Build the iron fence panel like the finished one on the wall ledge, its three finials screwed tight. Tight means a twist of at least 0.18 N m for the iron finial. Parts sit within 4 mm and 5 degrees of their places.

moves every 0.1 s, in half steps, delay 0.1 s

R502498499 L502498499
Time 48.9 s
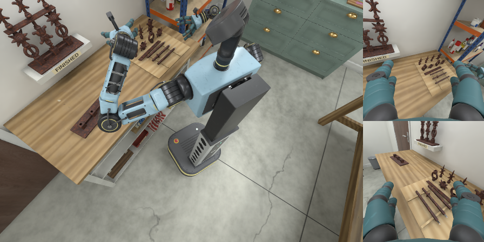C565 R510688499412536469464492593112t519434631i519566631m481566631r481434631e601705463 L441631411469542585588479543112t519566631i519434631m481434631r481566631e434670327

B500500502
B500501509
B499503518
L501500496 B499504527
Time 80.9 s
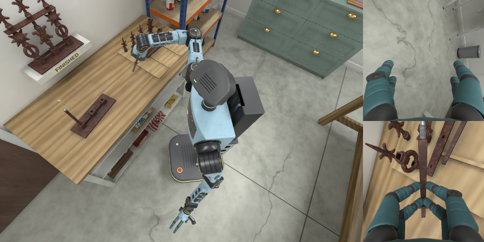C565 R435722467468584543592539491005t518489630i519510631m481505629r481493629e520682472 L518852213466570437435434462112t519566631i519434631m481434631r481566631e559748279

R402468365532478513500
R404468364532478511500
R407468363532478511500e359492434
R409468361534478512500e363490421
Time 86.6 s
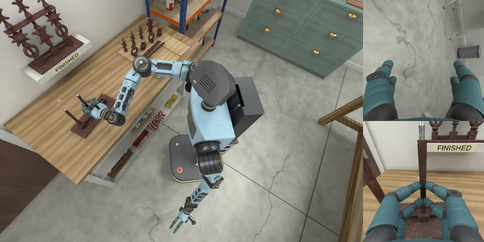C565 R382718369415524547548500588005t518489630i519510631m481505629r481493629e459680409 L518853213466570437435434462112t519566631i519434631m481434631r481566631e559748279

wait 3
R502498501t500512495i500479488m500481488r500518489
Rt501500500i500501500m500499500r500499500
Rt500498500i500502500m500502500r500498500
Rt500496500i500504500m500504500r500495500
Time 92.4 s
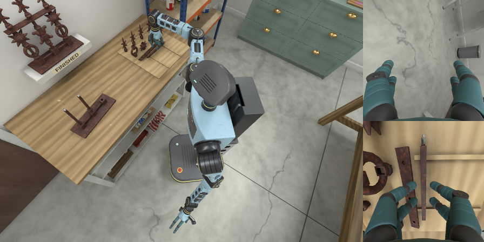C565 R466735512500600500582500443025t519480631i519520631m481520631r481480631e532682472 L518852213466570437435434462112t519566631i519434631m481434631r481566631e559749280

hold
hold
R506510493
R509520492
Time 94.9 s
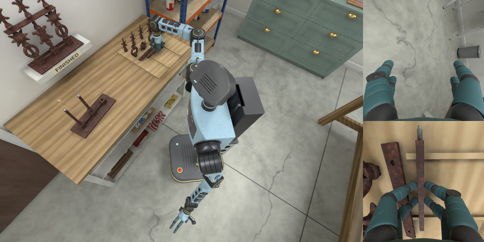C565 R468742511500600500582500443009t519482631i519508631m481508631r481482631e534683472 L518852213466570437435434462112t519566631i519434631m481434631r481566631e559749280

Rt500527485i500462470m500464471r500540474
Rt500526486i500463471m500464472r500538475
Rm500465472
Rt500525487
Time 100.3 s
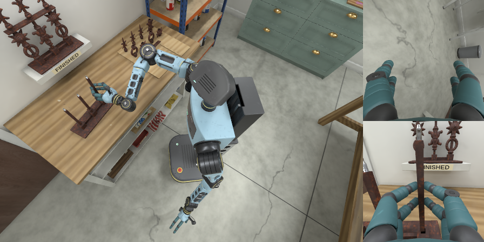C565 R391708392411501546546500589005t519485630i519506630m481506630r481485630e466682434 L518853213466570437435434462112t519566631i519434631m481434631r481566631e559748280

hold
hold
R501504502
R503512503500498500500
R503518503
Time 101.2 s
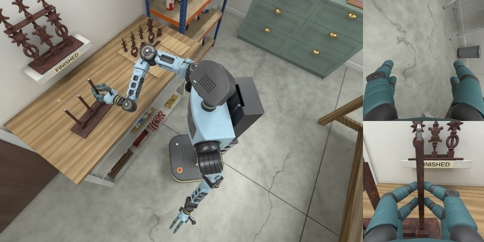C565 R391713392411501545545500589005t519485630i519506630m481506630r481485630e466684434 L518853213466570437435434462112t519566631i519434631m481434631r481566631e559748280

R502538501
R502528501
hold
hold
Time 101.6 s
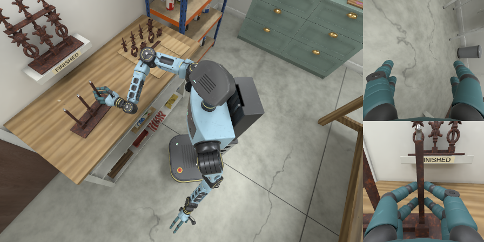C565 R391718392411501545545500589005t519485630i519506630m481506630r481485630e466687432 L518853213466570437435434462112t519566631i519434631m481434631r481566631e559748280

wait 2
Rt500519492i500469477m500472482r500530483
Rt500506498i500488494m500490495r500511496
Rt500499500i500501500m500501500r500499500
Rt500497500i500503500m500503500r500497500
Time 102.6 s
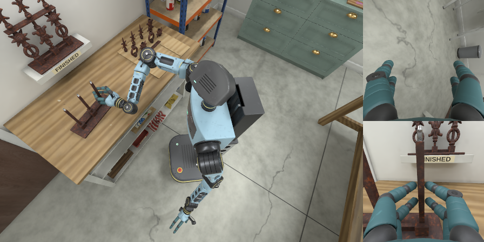C565 R391718392411501545545500589026t519475630i519517631m481517631r481477631e466687432 L518853213466570437435434462112t519566631i519434631m481434631r481566631e559748280

R506500500
R521498492t500502501i500501500r500501500
R540498485t500495501i500506500m500506500r500495500
R558498479500498500500
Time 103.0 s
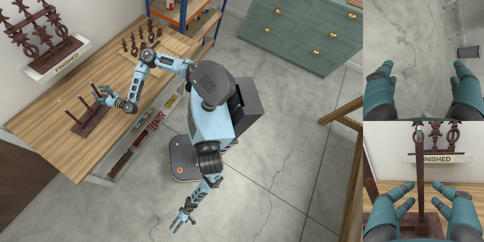C565 R393718392411501545545500589034t519475631i519525631m481525631r481475631e466687432 L518853213466570437435434462112t519566631i519434631m481434631r481566631e559748280

R570498487499496498500t500495500i500506500m500506500r500495500
R569498528499494496500t500486500i500514500m500514500r500486500
R561498578500492494500t500495500i500505500m500506500r500495500
R552500621502492494500t500486500i500514500m500515500r500485500
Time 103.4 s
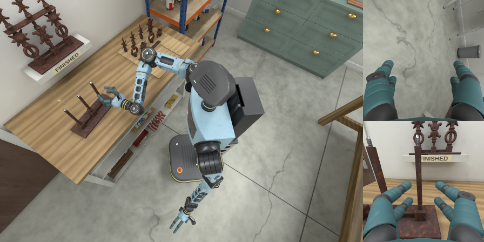C565 R403718391410502543543500590055t519464632i519535631m481535631r481465631e469686439 L518853213466570437435434462112t519566631i519434631m481434631r481566631e559748280

R546502644502494494500i500511500
R543504654501496496500
R542506656501498496500
R545508655
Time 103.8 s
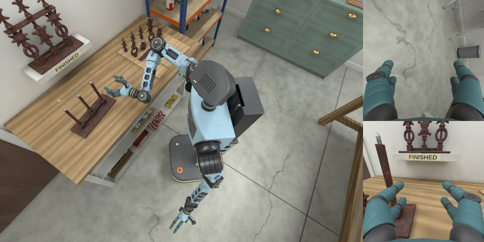C565 R409719413408505539539498592077t519453632i519546631m481546631r481454631e487684459 L518852213466570437435434462112t519566631i519434631m481434631r481566631e559748280

R545510653
R550512652
R554514651500502500500
R558516650500504500500e661502528
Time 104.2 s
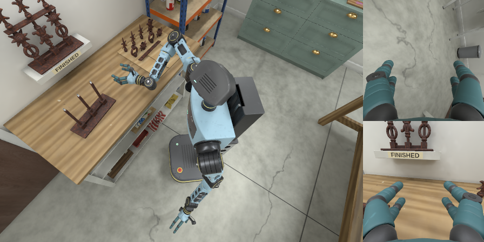C565 R416721437408506539539497592078t519453631i519547631m481547631r481453631e514686471 L518852213466570437435434462112t519566631i519434631m481434631r481566631e559748280

R563518648500506500500e647496509
R566522644500508500500
R571524642501510502500
R577528637501514502500
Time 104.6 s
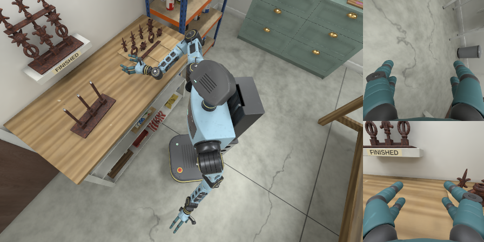C565 R426724461409506541541498591078t519453631i519547631m481547631r481453631e536685472 L518852213466570437435434462112t519566631i519434631m481434631r481566631e559748280

R579532629501520504500e579492485
R567530613498524506500e545494490
R549526591498528508500e506494500
R516518567498522506500e480494505
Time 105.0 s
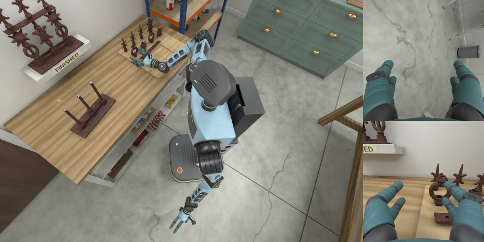C565 R437728481413503550550499587078t519453631i519547631m481547631r481453631e545683470 L518852213466570437435434462112t519566631i519434631m481434631r481566631e559748280

R491510545
R482502526
hold
hold
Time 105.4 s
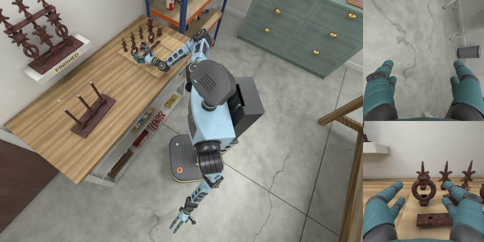C565 R437730488417502556556500583078t519453631i519547631m481547631r481453631e541683471 L518852213466570437435434462112t519566631i519434631m481434631r481566631e559748280

R500498500502502501500
hold
hold
R501500498500500500500
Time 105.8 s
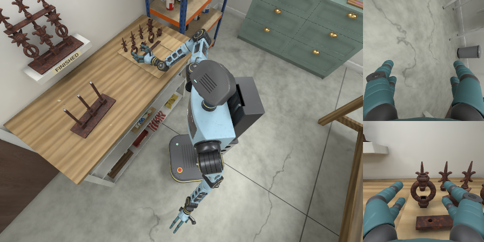C565 R437730489418501557557500582078t519453631i519547631m481547631r481453631e541683471 L518852213466570437435434462112t519566631i519434631m481434631r481566631e559748280

hold
R498498499
R485498508
R470498518
R459498526
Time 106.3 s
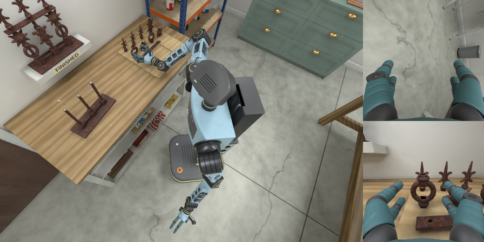C565 R435730489418502557557500582078t519453631i519547631m481547631r481453631e539683471 L518852213466570437435434462112t519566631i519434631m481434631r481566631e559748280

R459498528
R469498520
hold
hold
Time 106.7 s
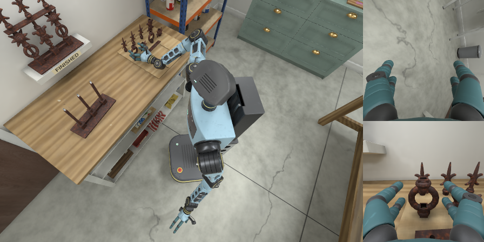C565 R429730493418501557557500582078t519453631i519547631m481547631r481453631e535684472 L518852213466570437435434462112t519566631i519434631m481434631r481566631e559748280

Rt500504500i500496500m500495500r500505500
hold
Rt500504500i500496500m500495500r500505500
Rt500504500i500496500m500495500r500505500
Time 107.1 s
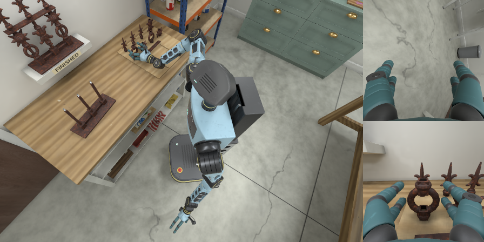C565 R429730494418502557557500582072t519456631i519544631m481543631r481457631e535684472 L518852213466570437435434462112t519566631i519434631m481434631r481566631e559748280

Rt500504500i500496500m500495500r500505500
Rt500504500i500495500m500495500r500505500
Rt500504500i500495500m500499500r500499500
Rt500504500i500495500m500500501r500499500
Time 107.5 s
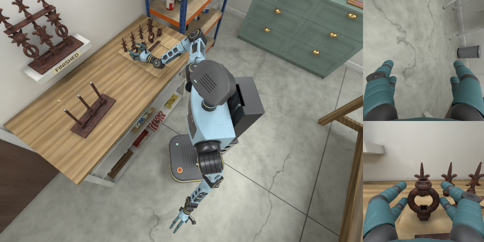C565 R429730494418502557557500582063t519461631i519540631m481541631r481459631e535684472 L518852213466570437435434462112t519566631i519434631m481434631r481566631e559748280

Rt500505500i500495500m500500501
Rt500505500i500495500m500499500
Rt500505500i500495500m500501500
Rt500505500i500495500
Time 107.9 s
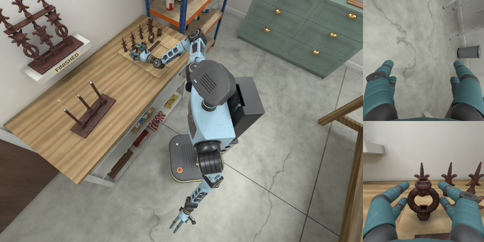C565 R429730494418502557557500582051t519467631i519534631m481542631r481458631e535684472 L518852213466570437435434462112t519566631i519434631m481434631r481566631e559748280

Rt500505500i500495500
Rt500506500i500495500
Rt500506500i500495500
Rt500506500i500494500
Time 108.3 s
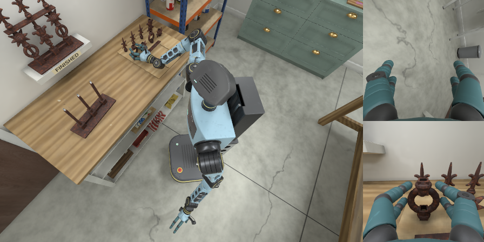C565 R429730494418502557557500582039t519473632i519529631m481542632r481458631e535684472 L518852213466570437435434462112t519566631i519434631m481434631r481566631e559748280

Rt500506500i500494500
Rt500506500i500494500
Rt500506500i500494500
Rt500505498i500493498m500494500r500507500
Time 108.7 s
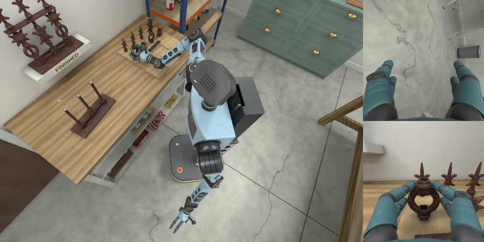C565 R429730494418502557557500582028t519479632i519524632m481543632r481458631e535684472 L518852213466570437435434462112t519566631i519434631m481434631r481566631e559748280

Rt500514494i500478492m500478497r500523497
Rt500522489i500466483m500463491r500537491
Rt500525488i500462479m500459488r500540488
Rt500519492i500470486m500468493r500530493
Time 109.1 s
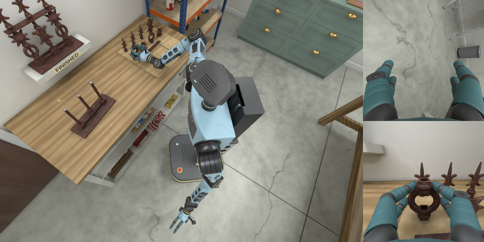C565 R429730494418502557557500582023t519482630i519521631m481540631r481462631e535684472 L518852213466570437435434462112t519566631i519434631m481434631r481566631e559748280

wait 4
R501500496
hold
hold
hold
Rt500521491i500467483m500464491r500534491
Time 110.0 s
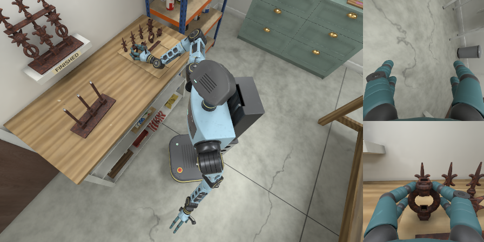C565 R429730493418502557557500582023t518482630i519521631m481540631r481463631e535684472 L518852213466570437435434462112t519566631i519434631m481434631r481566631e559748280

Rt500523489i500463480m500460488r500538488
Rt500526487i500460476m500456485r500542485
R502496499
R502480499
R502460499r500542486
R499440496494500507500
R494430486490500514500t500523489i500463479m500460488r500538488e528502496
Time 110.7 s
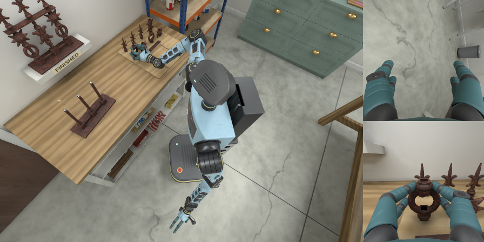C565 R429727494418502557557500582022t518482630i519521631m481540631r481463631e537683472 L518852213466570437435434462112t519566631i519434631m481434631r481566631e559748280

R476418462481502522500t500518493i500471486m500469493r500529493
R456412435475502528500t500520491i500467483m500464491r500534491
R439410407475502530500t501523489i500464480m500460488r500538488
R430412388477502529500t501526488i500460477m500456486r500542486
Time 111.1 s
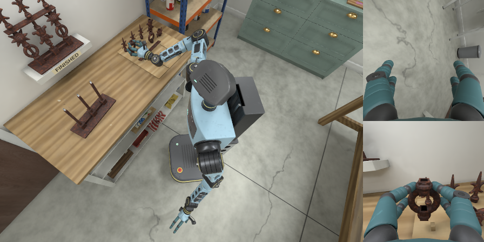C565 R425715488418499558557515581023t518482630i519521631m481540631r481463631e536684472 L518852213466570437435434462112t519566631i519434631m481434631r481566631e559748280

R426418374483500524500
R426424366486500519500
R428428360489500516500
R431430359490500512500
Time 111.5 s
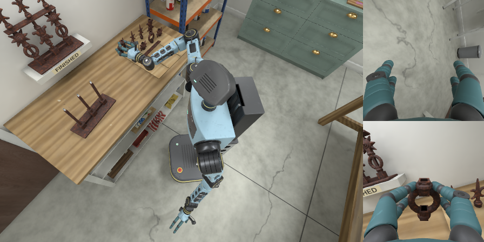C565 R413703469419494559555530578023t519482630i519521631m481540631r481463631e519684472 L518852213466570437435434462112t519566631i519434631m481434631r481566631e559748280

R434434356493498508500
R436436354494498507500e366480453
R439438353496496505500e366474438 Le501500498
R439440351e371470427
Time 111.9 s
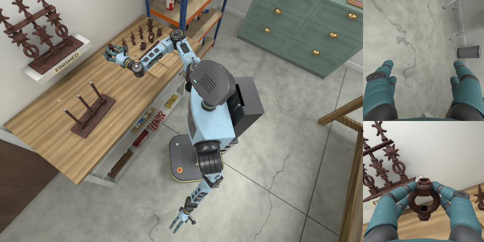C565 R402693447419493559553536577023t519482630i519521631m481540631r481463631e497682465 L518852213466570437435434462112t519566631i519434631m481434631r481566631e558748279

R442440350501496502500e377470414
R444442348
R447444347502496501500
R449446346502496499500
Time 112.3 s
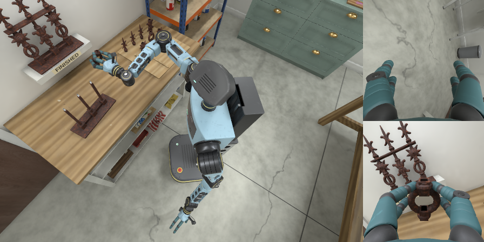C565 R392684424419492558552537577023t519482630i519521631m481540631r481463631e479677451 L518852213466570437435434462112t519566631i519434631m481434631r481566631e559748280

R451448346506494495500
R451450344506494493500
R453452345509494492500
R454454343509492490500
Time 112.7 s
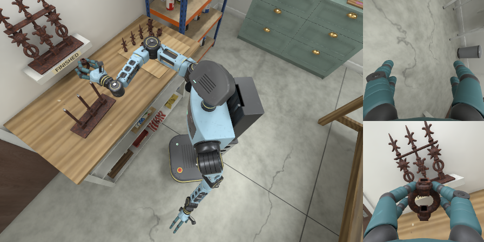C565 R383676399418493556551533579023t519482630i519521631m481540631r481463631e466674432 L518853213466570437435434462112t519566631i519434631m481434631r481566631e559748280

R456458342512492489500
R458460342514492487500
R462466343515490484500
R466472351518490480500
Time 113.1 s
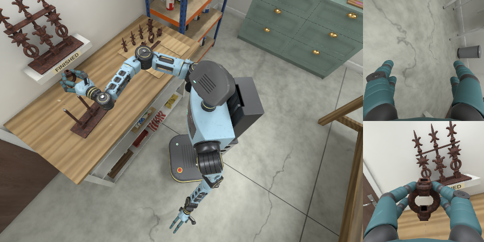C565 R375670375416495553551525583023t519482630i519521631m481540631r481463631e460671408 L518853213466570437435434462112t519566631i519434631m481434631r481566631e559748280

R471482369519490478500e513476362
R478492389519490478500e526460376
R484502418521490479500e533448401
R491510445519490478500e534446427
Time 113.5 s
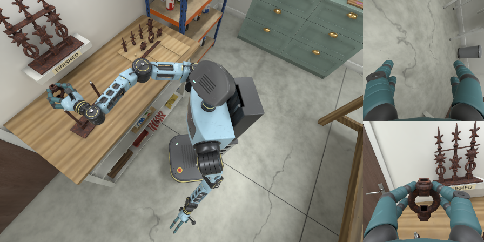C565 R370668353413500549549510587023t519482630i519521631m481540631r481463631e463666387 L518853213466570437435434462112t519566631i519434631m481434631r481566631e559748279

R495522474513492483500t500525488r500542485e523462457
R498530491
R499526502504498495500
hold
